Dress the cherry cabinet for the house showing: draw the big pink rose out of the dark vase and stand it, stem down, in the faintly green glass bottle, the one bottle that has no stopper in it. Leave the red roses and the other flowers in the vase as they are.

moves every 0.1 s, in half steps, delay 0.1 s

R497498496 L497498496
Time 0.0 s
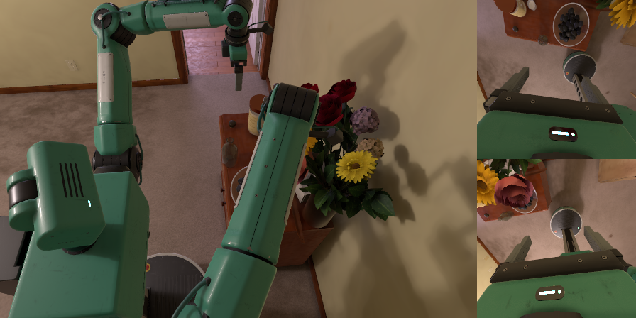C556 R526642337500600499511500401110e494602250 L503658438499600500511500401110e412622448

R501506489501498498500 L498502499503498495500
R505516480503494495500 L501512503505496489500
R512526466504488491500 L504522506507496481500
R520538454506482487500 L509530509512492472497
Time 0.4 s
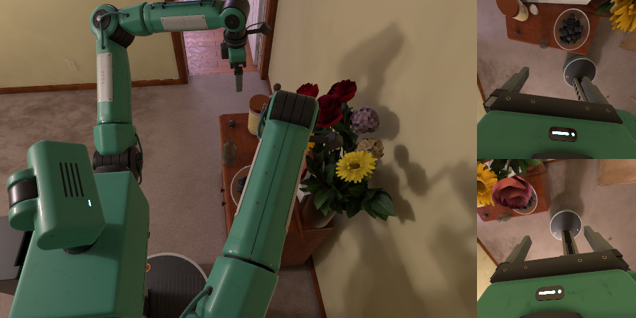C556 R528647332505600502517501402110e495603244 L504662439510599505514503401108e409626450

R523544449507480486500 L511536510513490469500
R522544446507480486500e511514432 L510536512512492468500
R524546447507480486500e509516433 L509536513512492466500
R523546449507482486500 L509536513514490467497
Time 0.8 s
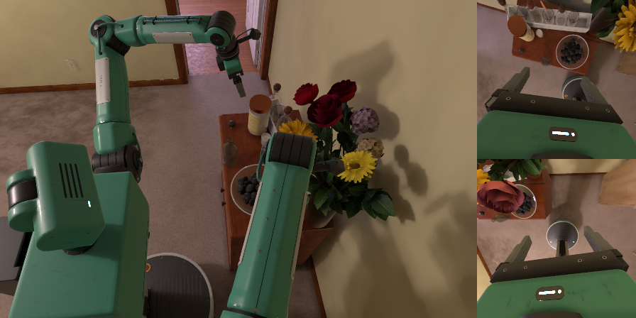C556 R533656322513599508531504405110e497606228 L506669442531594514521508403107e401640457

R523546449506482487500 L509534513513490469500
R524546447506480487500 L510534512513492469500e477576520
R524546447507480486500 L510534512514492467500e464544505
R524544447507480486500 L508530511514490467497e454512493
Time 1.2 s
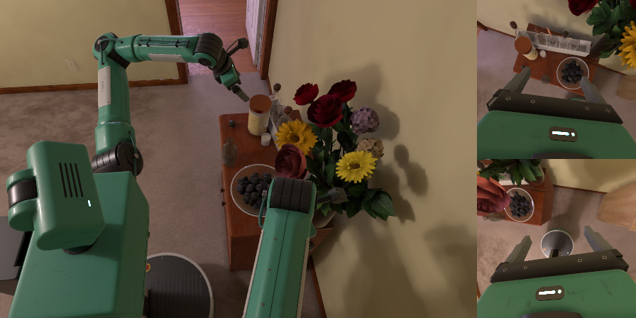C556 R539667312522596516545504411110e499612213 L509678446552581526530511405104e395655461

R522542446507480486500 L504530511513490469500e453492486
R521544448507482486500 L505532513513490469500e459484484
R523544449507482486500 L506532514513492469500e466490488
R523546449506480487500 L506534514513492469500
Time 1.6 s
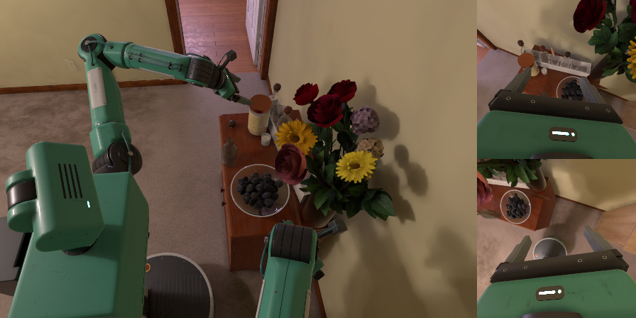C556 R545679299529592526560503420110e499621198 L511686449569561539541511409101e385653457

R522546451506480487500 L505532513514490467500
R522546451507480486500e490546439 L505530512514490467496
R518538455506484487500 L505530512514492467500
R513528464504488491500 L503528513514492467500
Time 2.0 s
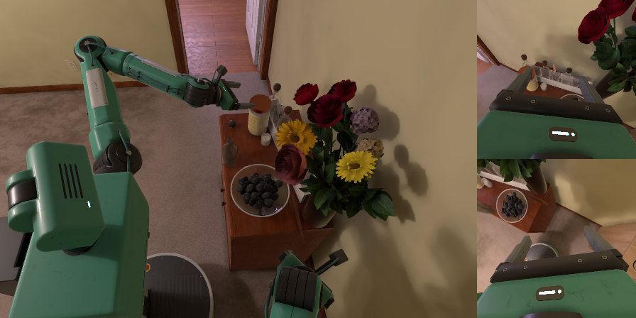C556 R549687290533588534570501429110e498632184 L513693452578540548548510413097e383656457

R508516479503492495500 L504528511513490469500
R502506492 L504528504514490467497
L504528497514492467500
L503526486514492467500
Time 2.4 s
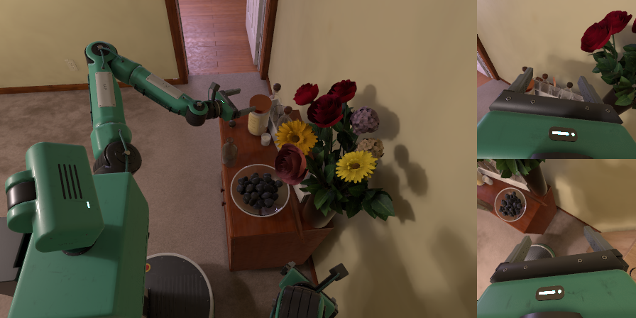C556 R551690288534587537573500431110e497635181 L514700453581516556556505417094e389663461

L503524472513492469500
L503522462512494472494
L503522448510500476500
L502524436507504481495
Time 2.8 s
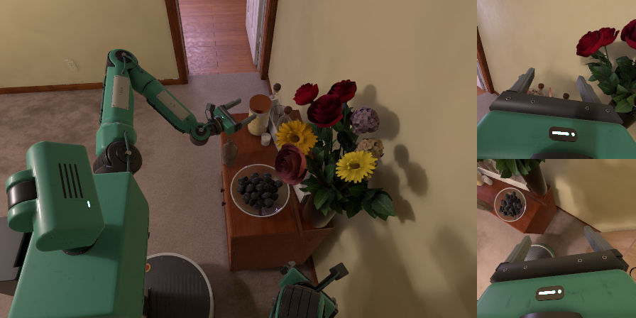C556 R551690288534587536573500431110e497635181 L515707443581492558559499419083e402674465

L503524426507506486500
L503522417509506487496
L504522406507506486500
L504520397507506486496
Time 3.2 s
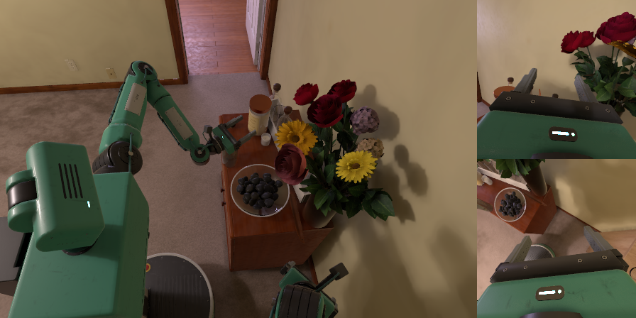C556 R551690288534587536573500431110e497635181 L516712424582480554555497416075e416689465

L506518394507506486500e588594479
L508516394506506487496
L516512396506506487500
L521508399506506487497
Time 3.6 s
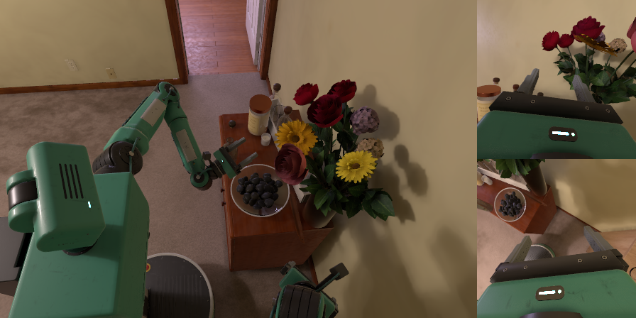C556 R551690288534587536573500431110e497635181 L518715404582471550551496414071e435710458

L528502402500504491500
L536500404493502496497e565602427
L545494409490500497500e551616411
L551490411489500499497e544614397
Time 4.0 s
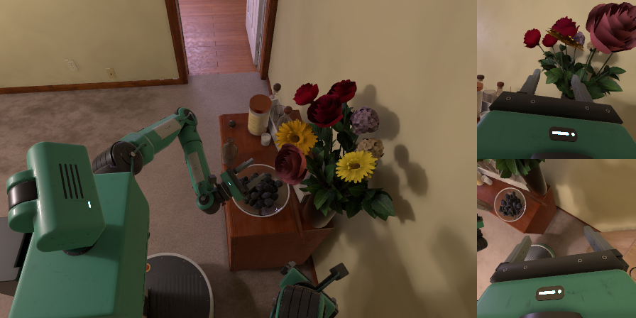C556 R551690288534587536573500431110e497635181 L528715381581469550550490414062e450733442

L554486413489500499500e553592392
L558484415488500501500e564564393
L550486426489500499500e557544408
L537490443492500498500
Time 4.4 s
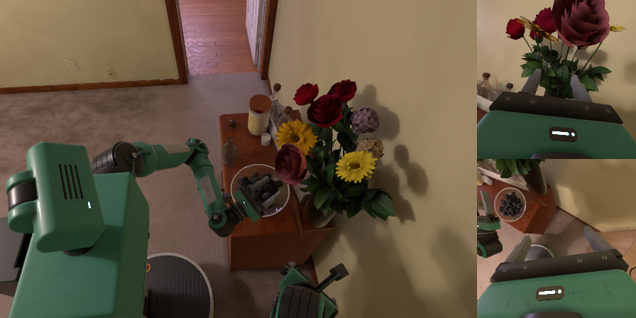C556 R551690287534587537573500431110e497635181 L540713363580473554551482416062e462749419

L520492468496500500500
L505494489
hold
hold
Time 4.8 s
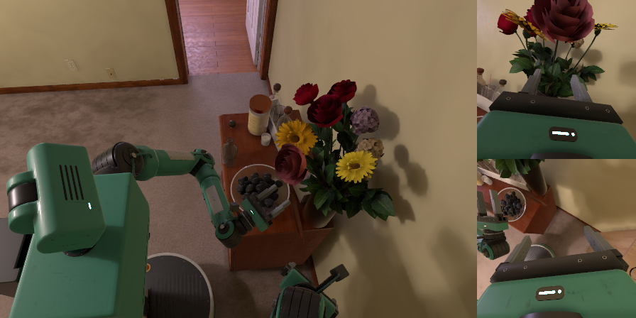C556 R551690287534587537573500431110e497635181 L542712360580474554551481416062e466751414

hold
hold
hold
R496498500 L496498503
R495496502
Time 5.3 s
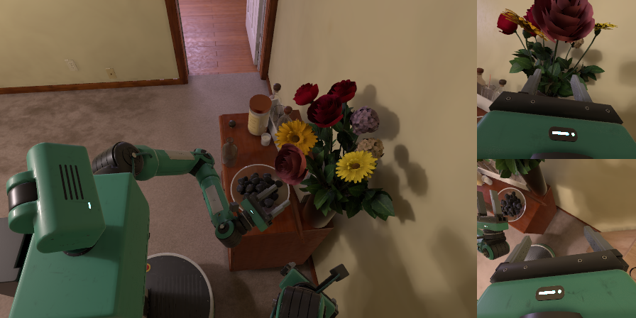C556 R551690287534587537573500431110e497635181 L542712361580474554551481416062e466751414

hold
R497498501
hold
L503498504500500500497
L517494515
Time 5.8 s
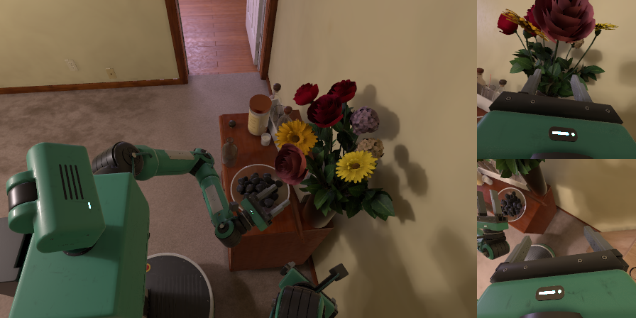C556 R551689287534587537573500431110e497635181 L542712361580474554551481416059e466751414

L537488529500502500497
L560484545e514470527
L577480556500500500497e519462529
L581478558e518464527
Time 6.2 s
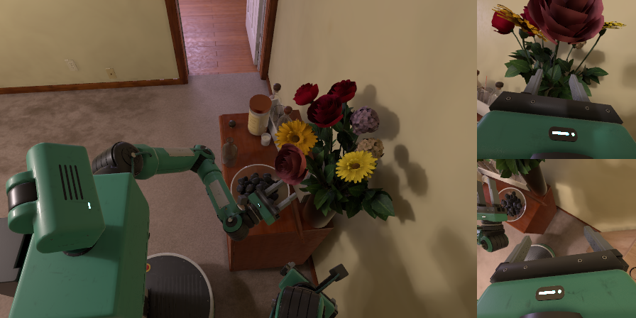C556 R551689287534587537573500431110e497635181 L555709370580474554550482416053e468745420

L578480554500502500497e516468521
L567482549e514474516
L554484540500502500497e513478511
L538488528e511484505
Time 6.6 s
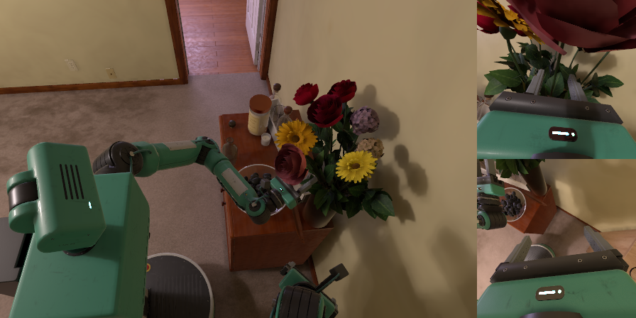C556 R551689287534587537573500431110e497635181 L571706381581474553550482415047e471739423

L524492519500500500497e508490502
L511496510
L501498503500500500497
hold
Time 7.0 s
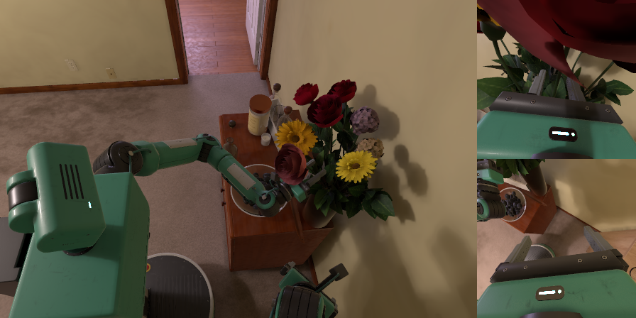C556 R551689287534587537573500431110e497634181 L575705383581474553550482415041e472738424

L497498501500500500497
L497498501
L497498501500500500497
hold
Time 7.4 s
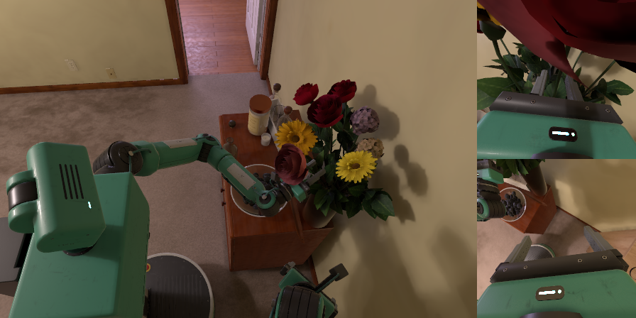C556 R551689287534587537573500431110e497634181 L575705383581474553550482415035e472738424

L496498498500500500497
hold
L498498499500500500497
hold
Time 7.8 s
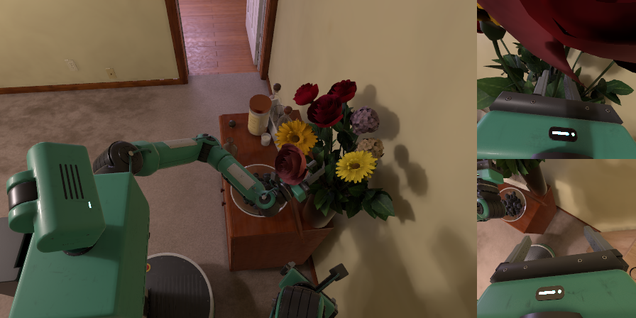C556 R551689287534587537573500431110e497634181 L575705383581474553550482415029e472738424

L497496501500500500497
hold
L497498501500500500497
hold
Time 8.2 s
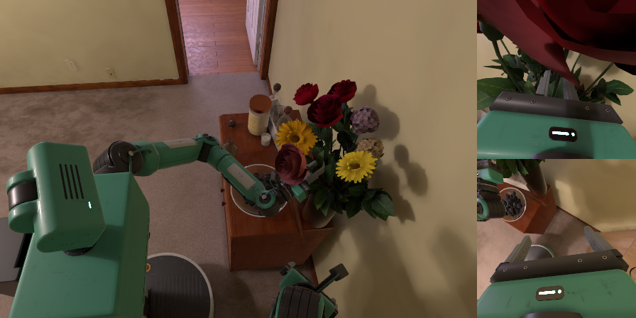C556 R551689287534587537573500431110e497634181 L575705383581474553550482415023e472738424

L497498501500500500497
hold
L498498499500500500497
hold
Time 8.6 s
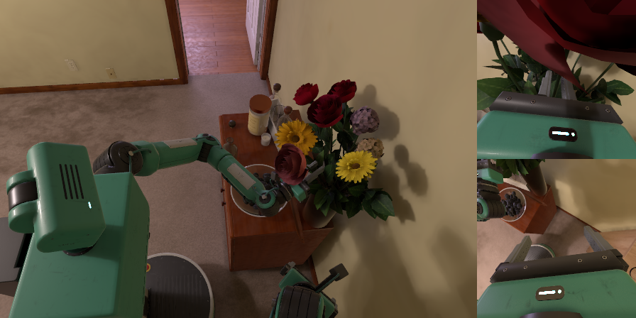C556 R551689287534587537573500431110e497634181 L575705383581474553550482415017e472738424

L496498498498500499497
hold
L497498501501500498497
hold
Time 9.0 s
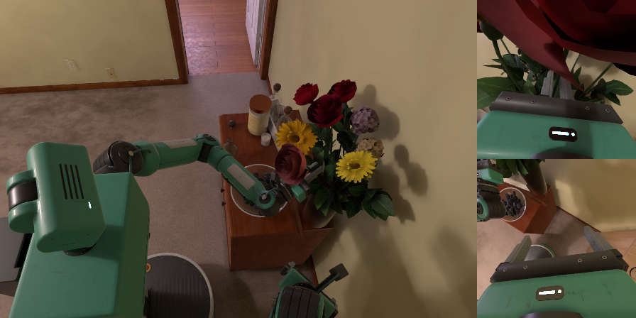C556 R551689287534587537573500431110e497634181 L575705383581474553550481415011e472738424

L497498501500500500497
hold
L497498501500500500497
hold
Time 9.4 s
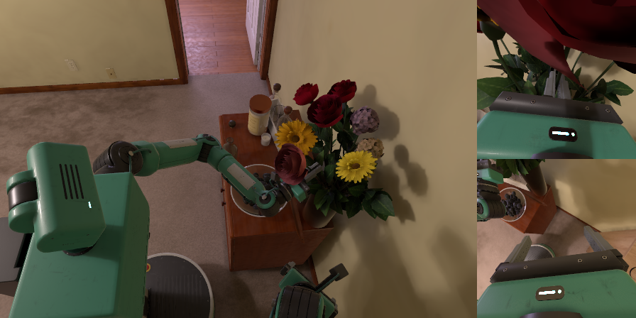C556 R551689287534587537573500431110e497634181 L575705383581474553550481415005e472738424

hold
hold
L498492504498498499500
L498488508497496501507
L497484510496494500500
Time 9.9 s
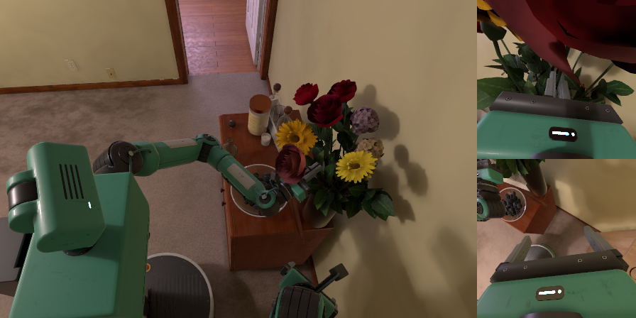C556 R551689287534587537573500431110e497634181 L575704384580475554551481416004e472738424

L496480509496492500500
L496478509496492500500
L495480506496494498500
L493486501499494497500
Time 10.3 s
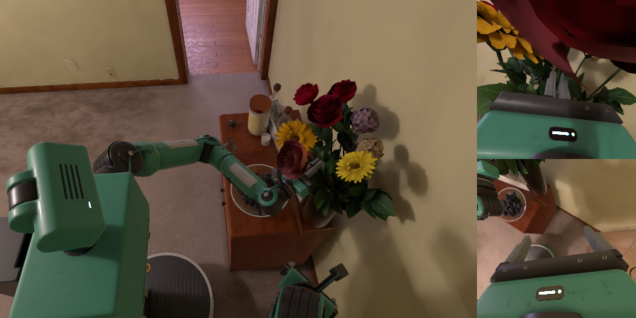C556 R551689287534587537573500431110e497634181 L574700386577477560556478420005e474737422

L490492497501496494500
L485498495503496490500e502502496
L479502492504496488500e500504496
L479502488504494488500e504508488
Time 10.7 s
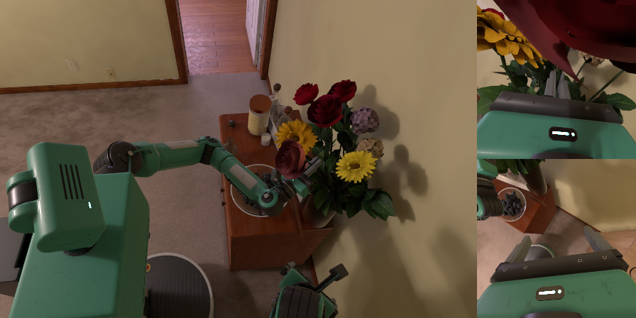C556 R551689287534587537573500431110e497634181 L572699385573471562557476421004e474738421

L479502483504492488500
L483496480505490489500
L484492483504490493500
L486486488503494495500
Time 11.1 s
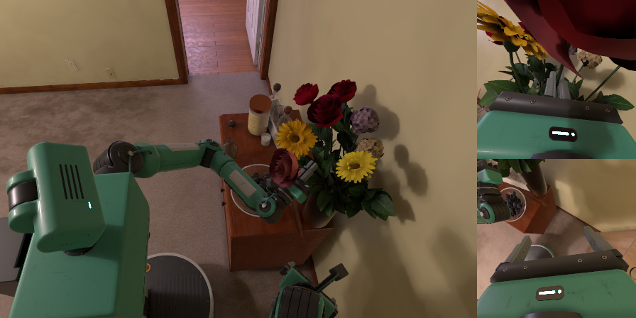C556 R551689287534587537573500431110e497635181 L569699381567464565559474424004e476740417

L487480494502498496500
L488470496
L488464496501498498500
L488456492503494499500e521484493
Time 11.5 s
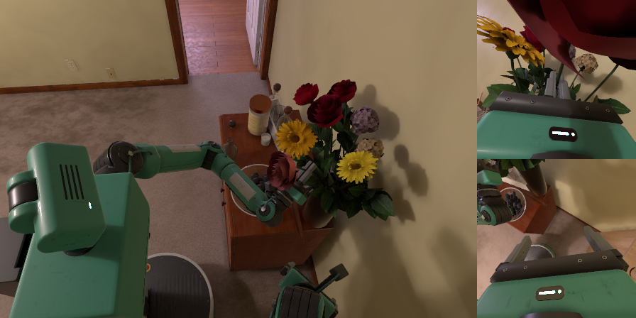C556 R550689287534587537573500431110e497635181 L566694380565462566561473425004e478739416

L488448488502492501500e529480487
L489440481502490501500e535480475
L487434476503488499500e540478469
L485422477503490499500e540478469
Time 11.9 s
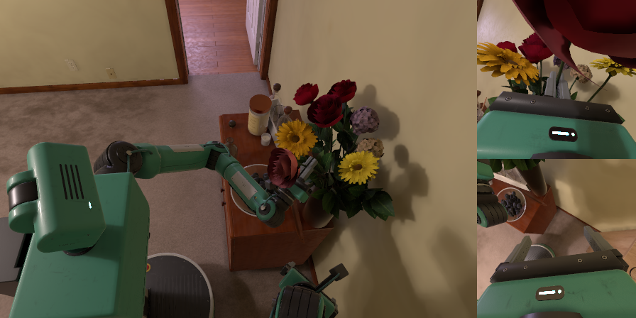C556 R551689287534587537573500431110e497634181 L564683377561462569565475429004e485734411

L480414481e530492461
L472406488501500498500e526490470
L464402496500504496500e525474490
L455402509498510495500e517464515
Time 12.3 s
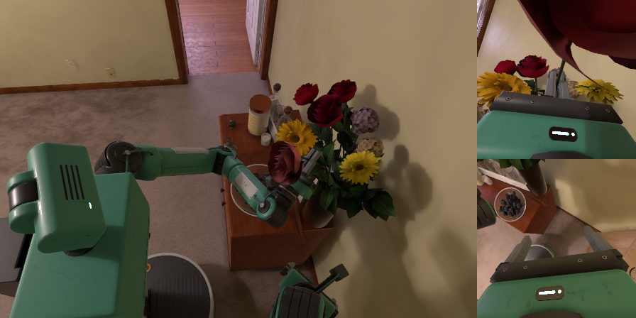C556 R551689287534587537573500431110e497635181 L559661373559460570566475430004e492730406

L451404523498516495500
L456402530499518497500
L463398529499518497500e512452526
L473398518500514500500e522442513
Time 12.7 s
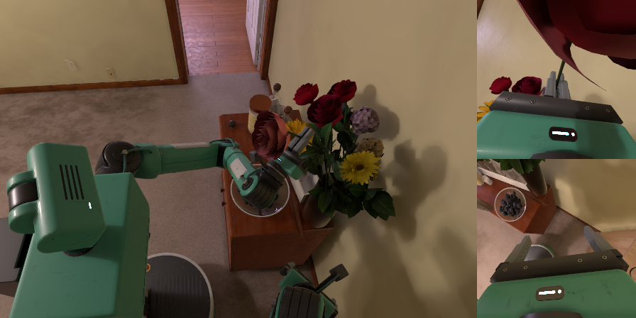C556 R550689287534587537573500431110e497635181 L550639378566459563556472422004e494721411

L477402502500510504500e533438496
L463418489501510512500e535438484
L444434481501512516500e532444480
L440456486501518516500e521460486
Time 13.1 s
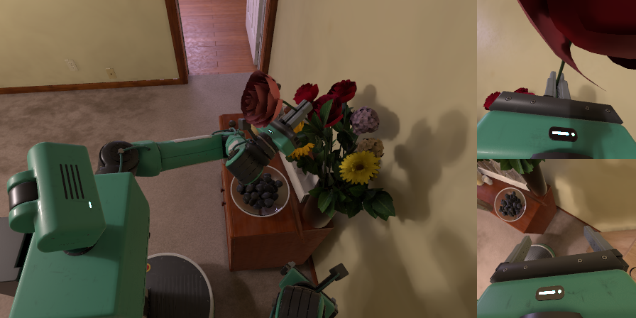C556 R551690287534587537573501431110e497635181 L542621377575465556551477417004e501707409

L445474493499524515500e511478496
L456488503498530513500e499494506
L462496508499532511500
L464498509499532511500
